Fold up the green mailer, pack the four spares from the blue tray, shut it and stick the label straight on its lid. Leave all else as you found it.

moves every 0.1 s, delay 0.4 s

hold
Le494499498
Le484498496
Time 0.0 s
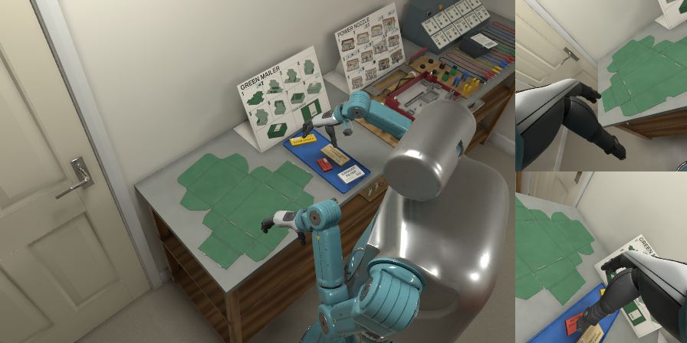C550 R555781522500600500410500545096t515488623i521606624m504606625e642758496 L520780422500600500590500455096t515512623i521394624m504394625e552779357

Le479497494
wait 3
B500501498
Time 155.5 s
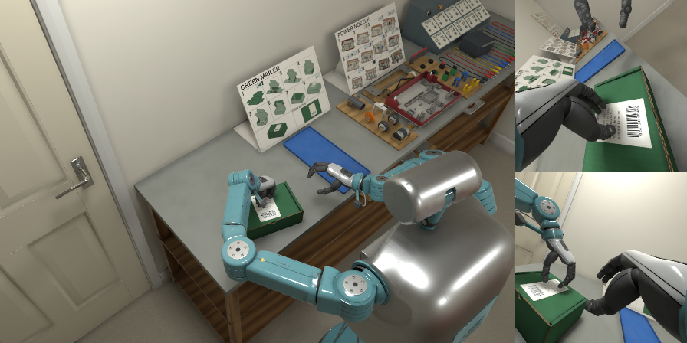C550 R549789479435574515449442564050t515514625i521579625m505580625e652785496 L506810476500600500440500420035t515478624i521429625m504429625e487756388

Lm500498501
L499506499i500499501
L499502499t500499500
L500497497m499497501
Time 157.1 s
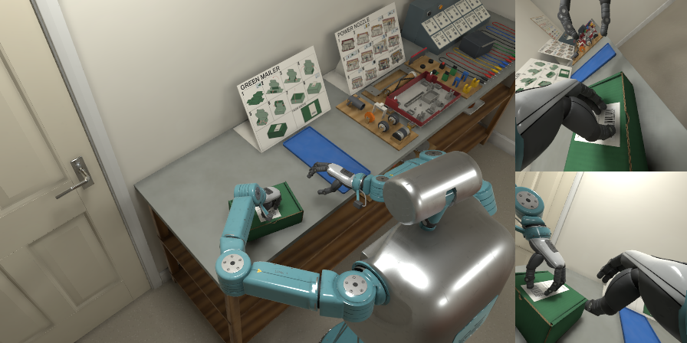C550 R549788478434574515449442564050t515514625i521579625m505580625e652785496 L510812467500600501440501420034t515478624i521430625m504430625e484757379

L486473497499498498500t500503500i500497500m500497500
L468473493497498496500
L451473490496497494500
L441474488495496493500t500504500i500497500m500497500e500490499
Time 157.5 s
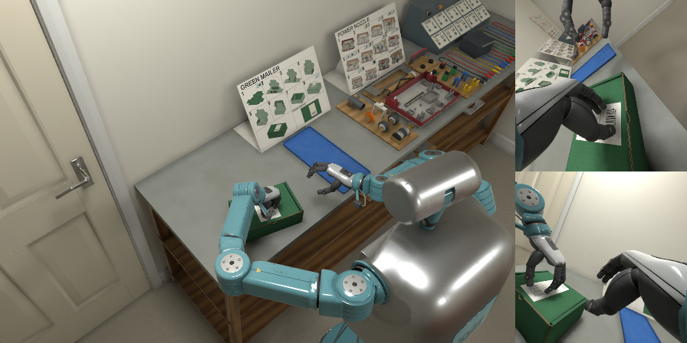C550 R549789479435574515449442564050t515514625i521579625m505580625e651785496 L509808466500600500440500420036t515478624i521428625m504427626e483755378

L441476487495496493500t500502500i500498500m500498500e502489505
L451482489496497495500t500505500i500496500m500496500e503491511
R500501500 L463488492497497496500
L480494496t500503500
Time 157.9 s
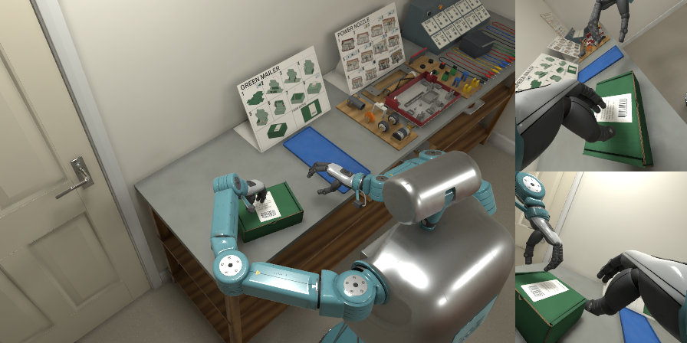C550 R548788479435574515449442564050t515514625i521579625m505580625e652785496 L491797462508600495444501417041t515481624i521425626m504425626e483751376

L493498499
L499500500499500501500
hold
hold
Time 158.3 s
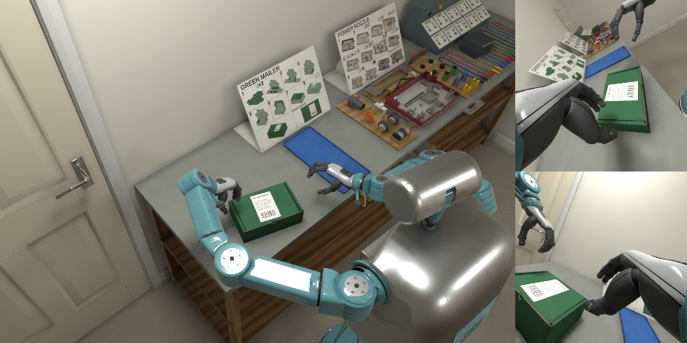C550 R549789479435574515449442564050t515514625i521579625m505580625e652785496 L475791458515598492447501415049t515485624i521421626m504421626e484749380

hold
hold
R500499499
hold
hold
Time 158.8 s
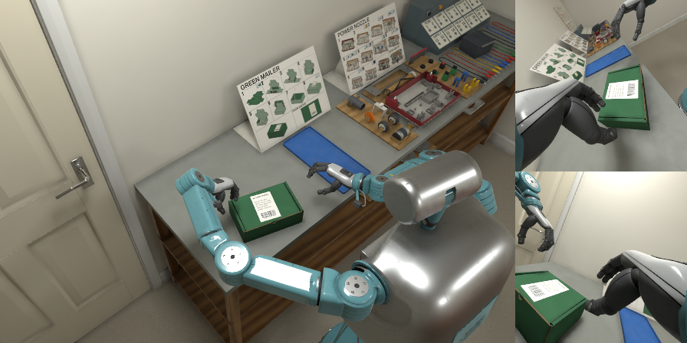C550 R549789479435574515449442564050t515514625i521579625m505580625e652785496 L475791458515599491447500415050t515486624i521421626m504421626e484749381

hold
hold
hold
hold
hold
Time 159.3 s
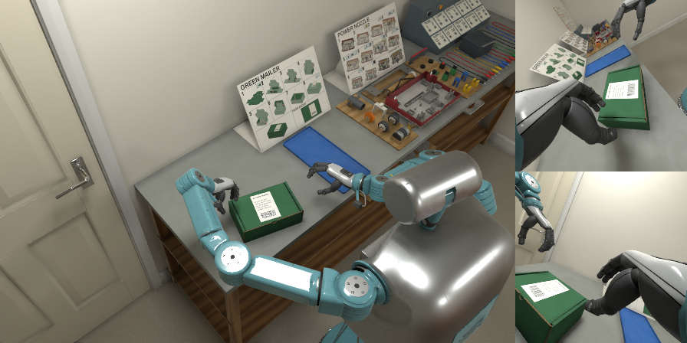C550 R549788478435574515449442564050t515514625i521579625m505580625e651785496 L475791458514599491447500415050t515486624i521421626m504421626e484749381

hold
hold
hold
hold
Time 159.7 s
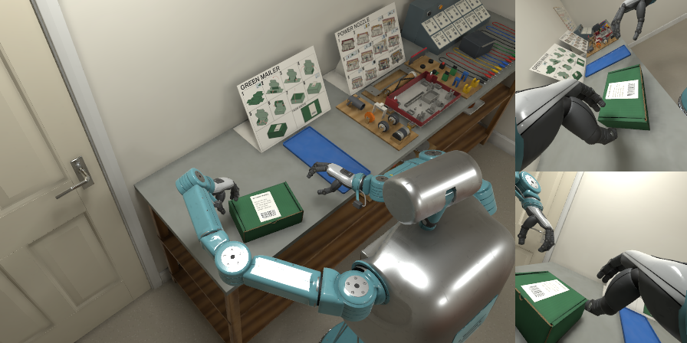C550 R549788478435574515449442564050t515514625i521579625m505580625e651785496 L475791458514599491447500415050t515486624i521421626m504421626e484749381

hold
hold
hold
hold
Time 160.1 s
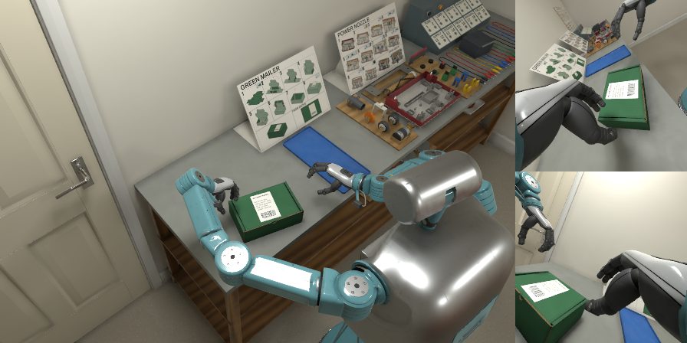C550 R549788478435574515449442564050t515514625i521579625m505580625e651785496 L475791458514599491447500415050t515486624i521421626m504421626e484749381

done
